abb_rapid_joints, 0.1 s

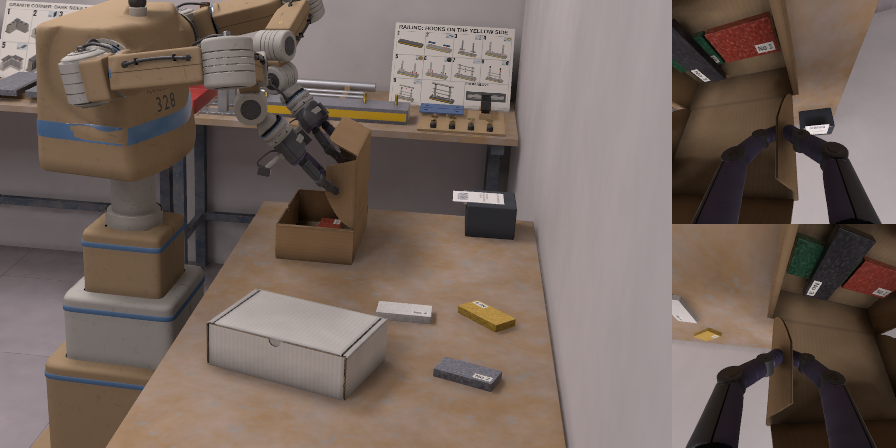R joints 105 16 -104 121 -75 -40 91, 466 -99 159, 69 17 -71, -24 97 1, 0, tips 0 -8 145, 0 7 146. L joints 111 13 -111 124 -73 -39 100, 461 113 159, 70 -13 -71, 18 98 -1, 0, tips 0 6 146, 0 -8 146. Torso joints 446. Base. Camera 785 -2034 786, -15 93 -34, 98 17 3
T_ROB_R: MoveAbsJ [105.1,16.1,-104.3,121.2,-74.6,-39.9,90.6], vmax, fine, tool0;
T_ROB_R: g_MoveTo 0.0;
T_ROB_R: Set_thumb [0.0,-7.7,145.3];
T_ROB_R: Set_index [0.0,6.6,146.2];
T_ROB_L: MoveAbsJ [110.8,13.5,-110.9,123.8,-73.2,-38.6,100.4], vmax, fine, tool0;
T_ROB_L: g_MoveTo 0.0;
T_ROB_L: Set_thumb [0.0,6.0,145.6];
T_ROB_L: Set_index [0.0,-7.9,146.3];
Set_torso [446.0];
Set_base [0.0,0.0,0.0];

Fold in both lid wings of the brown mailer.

T_ROB_R: MoveAbsJ [110.7,2.2,-110.6,114.0,-78.5,-34.2,109.5], vmax, fine, tool0;
T_ROB_R: Set_thumb [0.0,7.6,137.8];
T_ROB_R: Set_index [0.0,-13.9,134.6];
T_ROB_L: MoveAbsJ [115.8,-0.3,-116.2,116.1,-75.6,-30.7,117.0], vmax, fine, tool0;
T_ROB_L: Set_thumb [0.0,-10.3,137.2];
T_ROB_L: Set_index [0.0,14.6,134.0];
Set_base [0.0,0.2,0.0];
